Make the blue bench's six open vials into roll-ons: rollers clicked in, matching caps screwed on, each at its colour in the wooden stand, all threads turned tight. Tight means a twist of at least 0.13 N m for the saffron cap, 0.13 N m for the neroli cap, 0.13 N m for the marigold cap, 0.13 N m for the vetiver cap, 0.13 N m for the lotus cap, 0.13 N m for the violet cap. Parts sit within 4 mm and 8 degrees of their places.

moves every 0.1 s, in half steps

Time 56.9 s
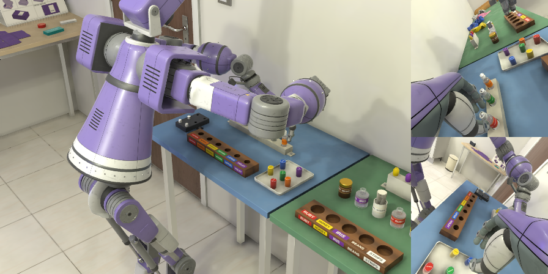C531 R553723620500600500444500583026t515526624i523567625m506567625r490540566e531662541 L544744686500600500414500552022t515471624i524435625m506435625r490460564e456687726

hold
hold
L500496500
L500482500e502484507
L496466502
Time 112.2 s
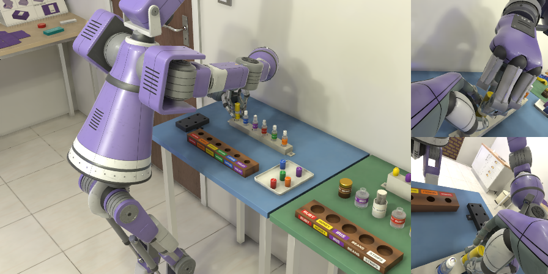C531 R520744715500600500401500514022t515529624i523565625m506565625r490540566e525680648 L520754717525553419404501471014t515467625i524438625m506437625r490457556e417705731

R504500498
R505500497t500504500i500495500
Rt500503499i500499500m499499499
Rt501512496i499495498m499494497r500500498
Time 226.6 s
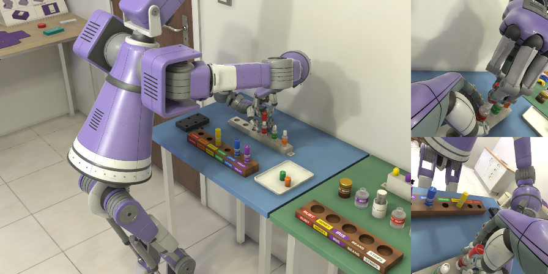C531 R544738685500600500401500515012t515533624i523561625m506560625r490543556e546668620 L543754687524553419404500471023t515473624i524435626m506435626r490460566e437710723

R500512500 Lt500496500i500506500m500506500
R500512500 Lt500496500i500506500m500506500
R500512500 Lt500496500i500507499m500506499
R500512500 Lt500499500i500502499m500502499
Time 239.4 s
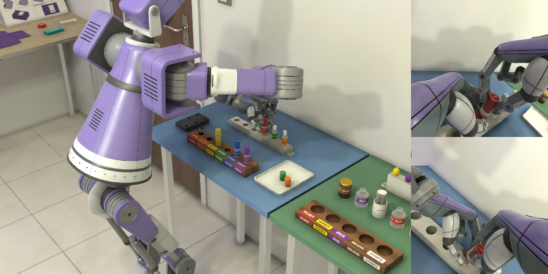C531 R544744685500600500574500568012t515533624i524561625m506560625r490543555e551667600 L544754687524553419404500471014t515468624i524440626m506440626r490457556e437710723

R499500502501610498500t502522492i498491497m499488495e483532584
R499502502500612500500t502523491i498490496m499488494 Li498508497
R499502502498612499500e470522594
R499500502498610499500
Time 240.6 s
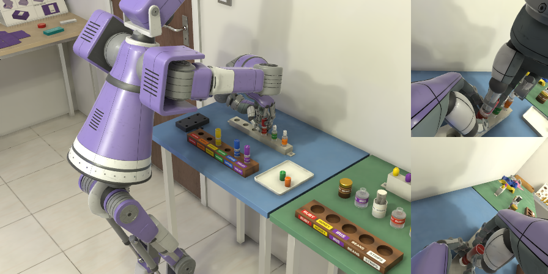C531 R544744685501600499581499441012t515533624i524560625m506560625r490543555e539678631 L544754687524553419404500471014t515469624i523440625m506440625r490457556e437710723

R500500500500498500500t501500500i499500500m500499500
R500500500500494500500t500499500i500501500m500501500
R500500500500490500500t500499500i500502500m500501500
R500500500500478500500t500499499i500502499m500502499
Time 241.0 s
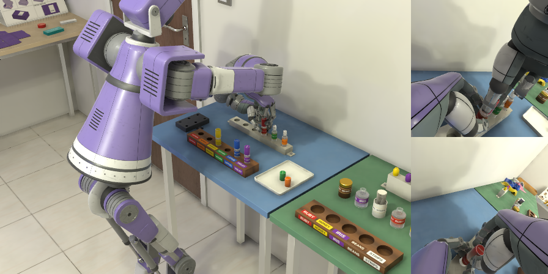C531 R544744685501600499584499446016t515531624i524562625m506562626r490543555e540678630 L544754687524553419404500471014t515469624i523440625m506440625r490457556e437710723

R500500500500460500500t500498499i500503499m500502499
R501500498500436500500i500501500e523476462
R501500498500410500500t500499500
R501498498499394502500i500499500e537460427
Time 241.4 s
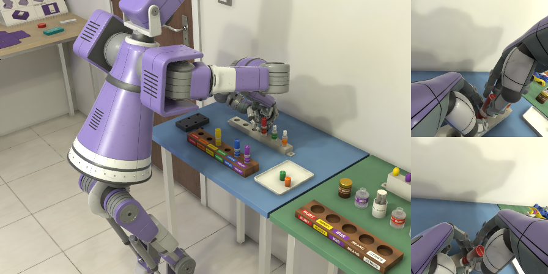C531 R544744685501600500600499494020t515529624i524564625m506563625r490543555e544673623 L544754687524553419404500471014t515469624i523440625m506440625r490457556e437709722

R500500497499390502500
R500500497499388502500e528464412
R498500499502386501500t500501500
R500498500502386501500t500500501i500501500m500501500r500498504e515462422
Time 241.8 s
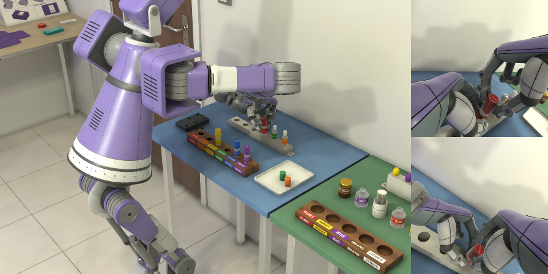C531 R544744685501600499574500567019t515529624i524563624m506563625r490543555e550666606 L544754687524553419404500471014t515469624i523440625m506440625r490457556e437709722

R501500498500386503500
R501498498500404503500
R503498500502434501500i500500501e500462490
R502498501502458501500
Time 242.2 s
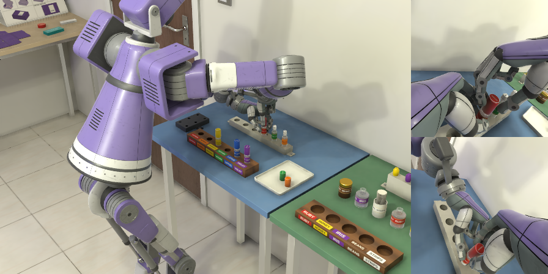C531 R544744685501600500524500597021t515529625i524564625m506564625r490541559e551658598 L544754687524553419404500471014t515469624i523440625m506440625r490457556e437710723

R502500501500468500500t500500499
R502500501500468500500 Li499507498
R500500500499468502500
R496500499499468502500
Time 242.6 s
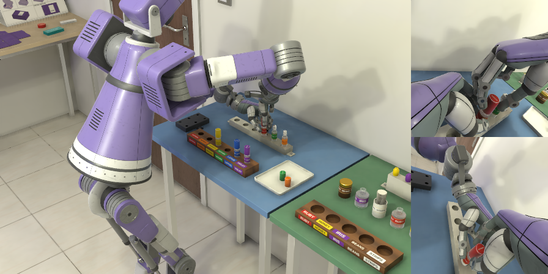C531 R544744685500600499501501600020t515529624i524564625m506564625r490541559e550650602 L544754687524553419404500471014t515469624i524440625m506440625r490457556e437710722

R504500501500472500500e482450550
R506500502501478498500e495488519
R502500501500480500500e507522485
R498500499500478500500
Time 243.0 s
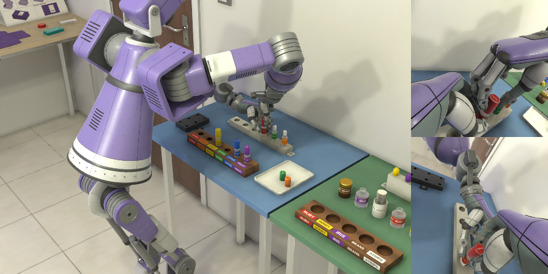C531 R544744685501600500484501599020t515529624i524564625m506564625r490541559e549646607 L544754687524553419404500471014t515469624i524440625m506440625r490457556e437710723

R498498499500480500500r500500501
R500500500500480500500i500501500m500501501r500499504
R500500500500480500500t500500501
R501500498500482500500r500499503
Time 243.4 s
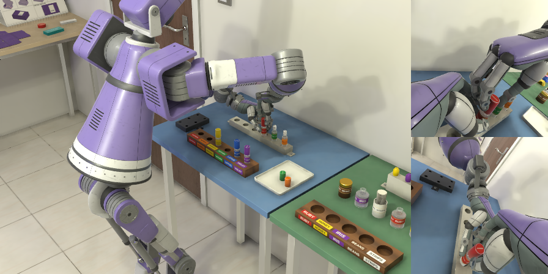C531 R544744685501600500470501596022t515528624i524565625m506565625r490541563e551655601 L544754687524553419404500471014t515469624i524440625m506440625r490457556e437710723

R500500500500480500500r500500502
R500500500499480502500
R500500500499480502500
R500500500500476500500r500500501
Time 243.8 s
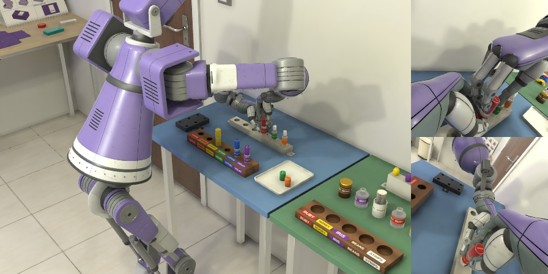C531 R544744685500600499457501590022t515529625i524565625m506565626r490541564e551661600 L544754687524553419404500471014t515469624i524440625m506440625r490457556e437710723

R500500500500446500500
R500502500500416500500
R499502502500408500500
R499500502500420500500r500500501e484522570
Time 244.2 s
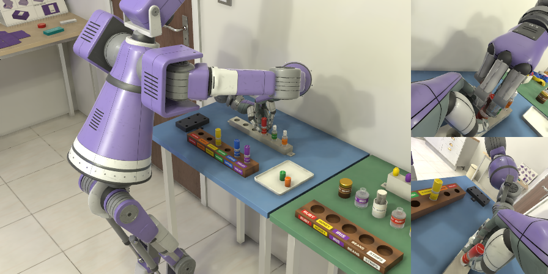C531 R544744685501600500417501555022t515529625i524565625m506565626r490540565e549670607 L544754687524553419404500471014t515469624i524440625m506440625r490457556e437710723

R499498502500450500500
hold
hold
hold
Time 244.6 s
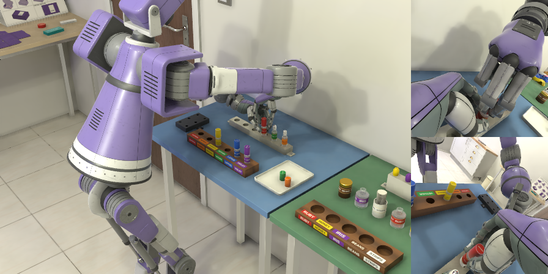C531 R544744685501600500409500542022t515529625i524565625m506565626r490540566e548671613 L544754687524553419404500471014t515469624i524440625m506440625r490457556e437710723

Rt500503500i500497500m500497500
Rt500506500i500495500m500494500
R500500500i500495500
R500500500500504500500t500504499i500498499m500499499
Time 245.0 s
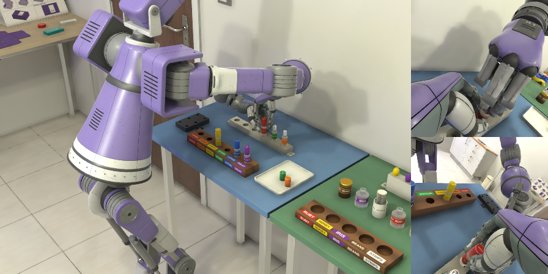C531 R544744685501600500409501542015t515532625i524562626m506561626r490540566e548671613 L544754687524553419404500471014t515469624i524440625m506440625r490457556e437710722

R500500500500522500500t501511496i499495498m500496497r500500498
R503500500500546500500t502518493i498492497m500493496r500500497
R503500500500570500500t502519493i498491497m500492496e514478442
R504500498500584500500t503519493i498490496m500491496r500500497 Lt501490497
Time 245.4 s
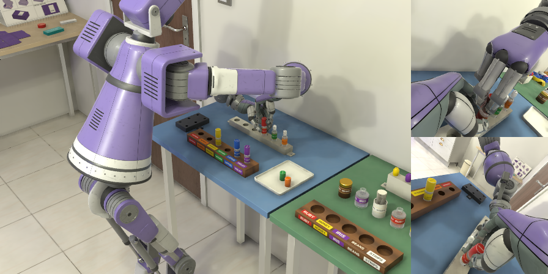C531 R544744685501600499431501573012t515535624i524562625m506561625r490541563e550669605 L544754687524553419404500471014t515469624i524440625m506440625r490457556e437710723

R503500497500586500500t503520492i498488496m499490495r500500497
R501500498501580498500t503521491m499489495e505436475
R500500500503564500500r500500497
R500498500502542501500i498487496m500490496
